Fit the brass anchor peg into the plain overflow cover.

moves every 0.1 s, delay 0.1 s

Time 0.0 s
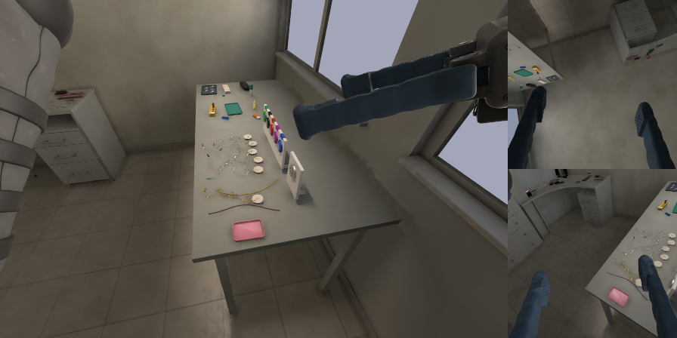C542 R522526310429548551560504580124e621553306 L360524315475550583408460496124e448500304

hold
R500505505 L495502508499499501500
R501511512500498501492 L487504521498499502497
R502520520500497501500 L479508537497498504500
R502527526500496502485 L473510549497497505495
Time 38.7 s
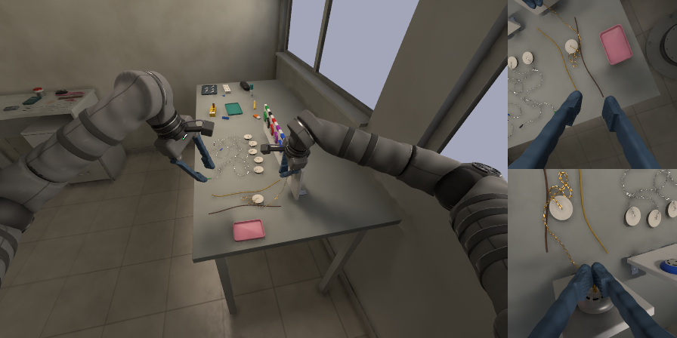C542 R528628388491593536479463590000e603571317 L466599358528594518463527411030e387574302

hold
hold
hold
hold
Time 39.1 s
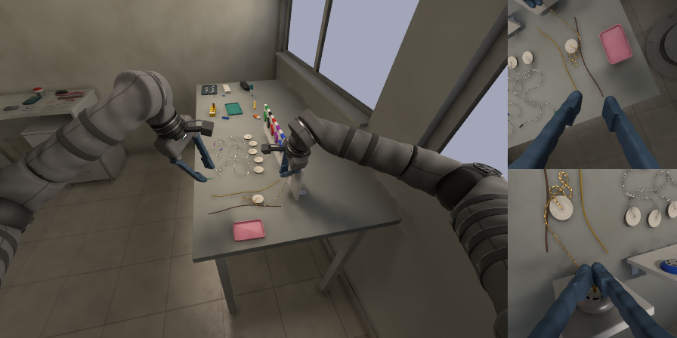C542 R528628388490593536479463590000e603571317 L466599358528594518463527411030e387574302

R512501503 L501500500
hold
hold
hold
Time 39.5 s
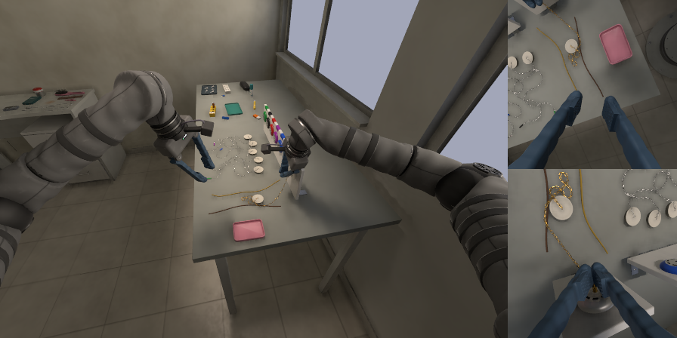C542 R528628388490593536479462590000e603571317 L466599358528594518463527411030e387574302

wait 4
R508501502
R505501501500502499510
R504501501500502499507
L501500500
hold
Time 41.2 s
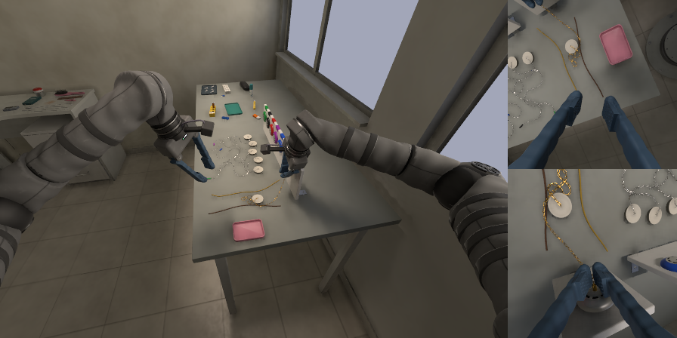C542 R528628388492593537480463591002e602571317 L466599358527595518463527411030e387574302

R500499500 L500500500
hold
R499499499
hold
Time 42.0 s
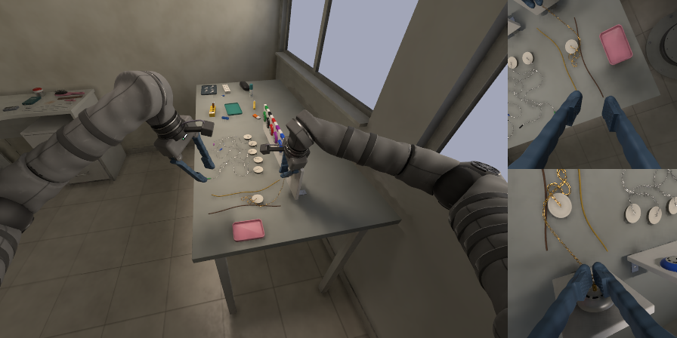C542 R528628388493593537480463591002e602571317 L466599358527595518463527411030e387574302

hold
hold
hold
hold
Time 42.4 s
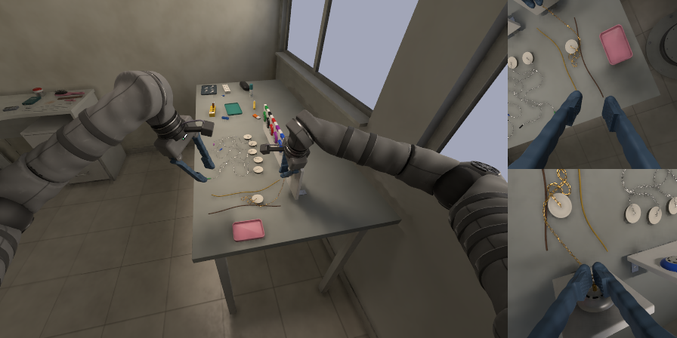C542 R528628388493593537480463591002e602571317 L466599358527595518463527411030e387574302

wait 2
R499500500
hold
R498500500
hold
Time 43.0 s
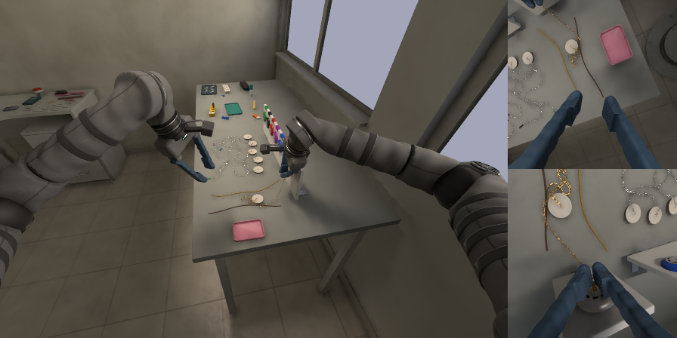C542 R528628388493593537480463591002e602571317 L466599358527595518463527411030e387574302

hold
hold
R499500499500500501534
hold
hold
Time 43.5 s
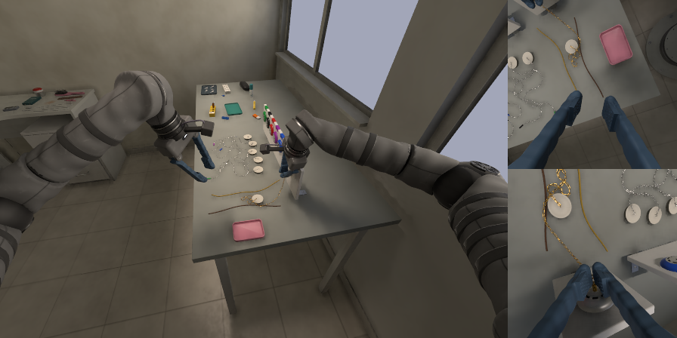C542 R528628388492593537481463591002e602571317 L466599358527595518463527411030e387574302

hold
hold
R500500500
L500500500
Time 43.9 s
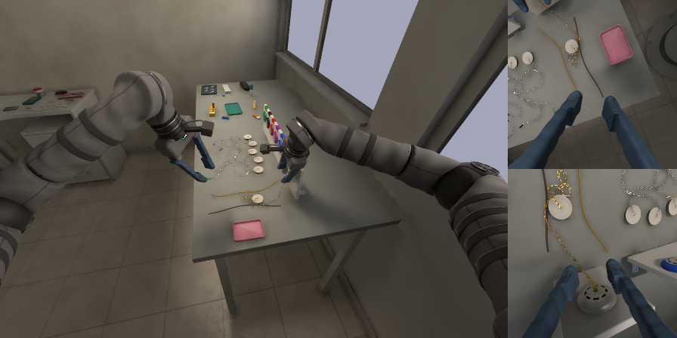C542 R528628388492593537481463591040e602571317 L466599358527595518463527411030e387574302

hold
hold
R500499500
R499497499500500500520
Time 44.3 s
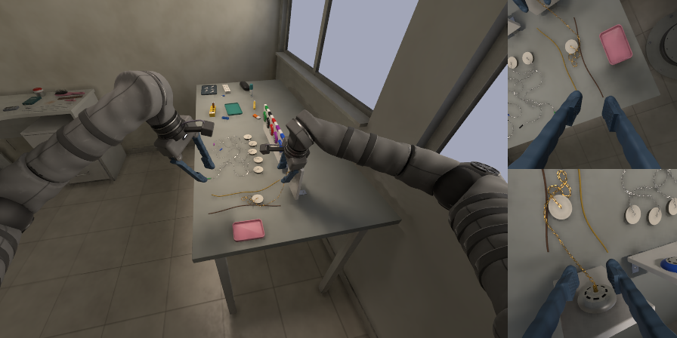C542 R528628388492593537481463591040e602571317 L466599358527595518463527411030e387574302

R498493497
R495487493
R490479490
R483473486
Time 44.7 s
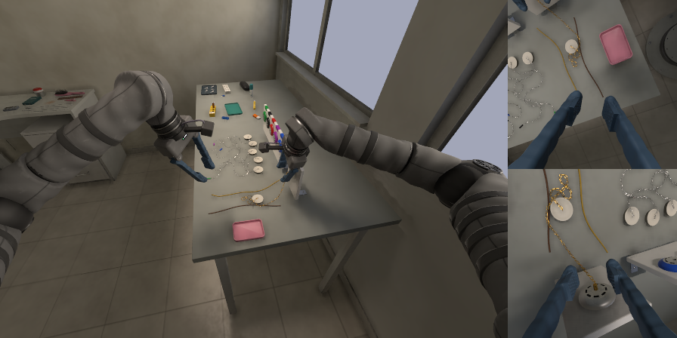C542 R527625386492593537481462591042e602570317 L466599358527595518463527411030e387574302

R476469482
R472469481
R471471482
R474476485e482488509
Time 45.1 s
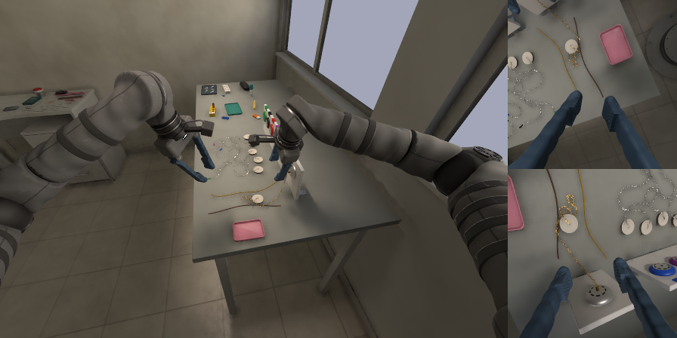C542 R519614381492593537481462591060e599564320 L466599358527595518463527411030e387574302

R478481488
R484488492
R491493496
hold
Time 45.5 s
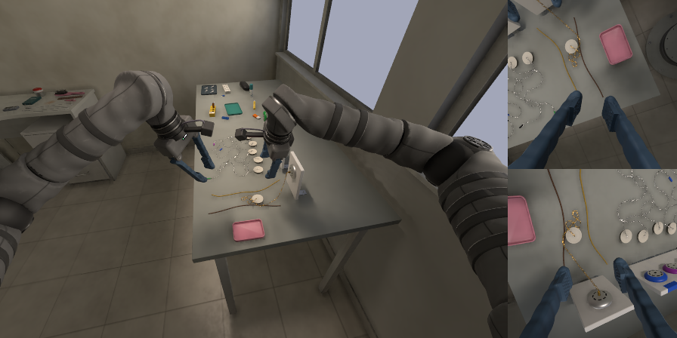C542 R511608376492593537481462591060e593560323 L466599358527595518463527411030e387574302

hold
hold
hold
hold
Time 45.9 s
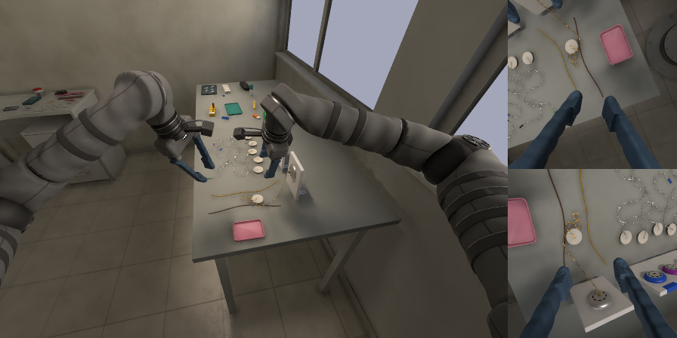C542 R511608376492593537481463591060e593560323 L466599358527595518463527411030e387574302

hold
hold
hold
hold
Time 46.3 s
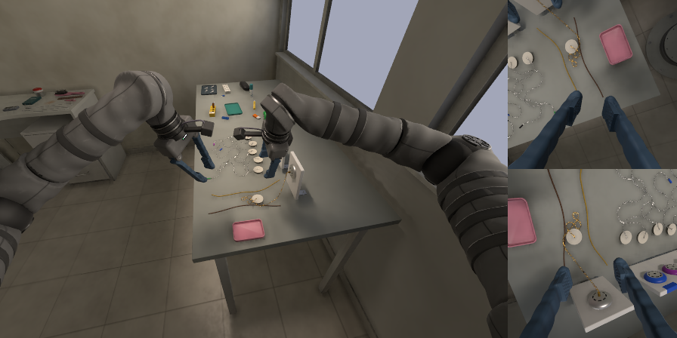C542 R511608376492593537481463591060e593560323 L466599358527595518463527411030e387574302

done
